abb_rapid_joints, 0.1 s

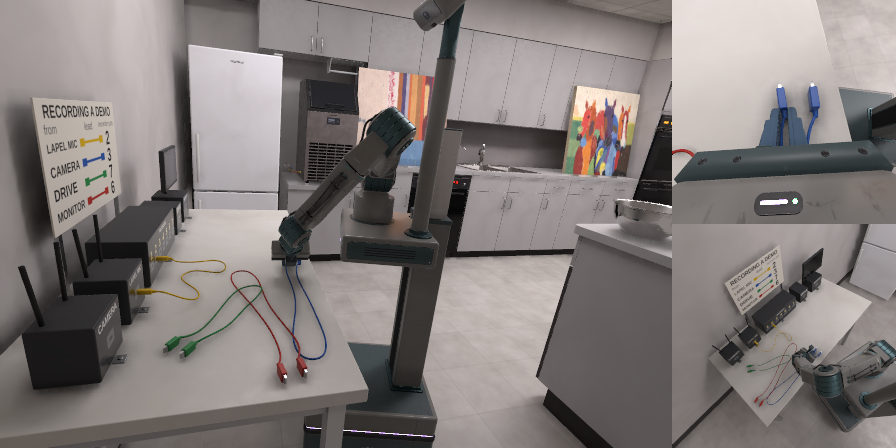R joints -90 62 -43 120 8 41 124, 340 186 16, 16 -68 -71, -97 -23 0, 10. Torso joints 543. Base. Camera 212 1207 470, -2 -96 -29, -100 -1 8
MoveAbsJ [-90.5,61.7,-43.1,119.6,8.2,41.4,123.7], vmax, fine, tool0;
g_MoveTo 9.8;
Set_torso [543.3];
Set_base [0.0,0.0,0.0];

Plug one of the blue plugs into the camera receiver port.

MoveAbsJ [-93.5,60.8,-47.3,120.8,11.1,43.3,119.2], vmax, fine, tool0;
g_MoveTo 0.0;
Set_torso [542.0];
Set_base [-0.1,0.0,0.0];
